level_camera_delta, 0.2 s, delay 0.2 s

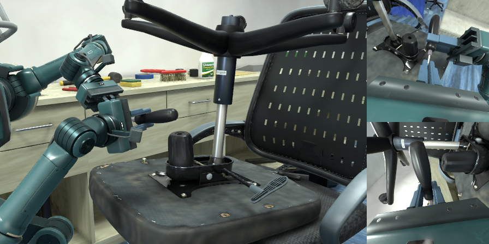R -89 177 823, 56 0 83, 18 98 -13, 22. L -149 185 858, 68 57 -45, -55 0 -83, 5. Camera 988, 0 22 98, 100 1 0

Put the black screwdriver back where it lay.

R500500500500500500528 L500500500500500500495
